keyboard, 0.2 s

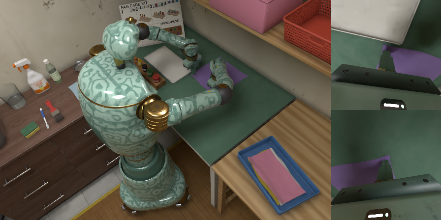R 130 1210 1037, -2 100 2, -81 0 -59, 0. L 4 1212 1213, 2 100 -3, 81 1 59, 0. Base. Camera 1237, -11 79 61, 99 14 0

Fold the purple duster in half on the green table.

R> d1 f9 L> f9
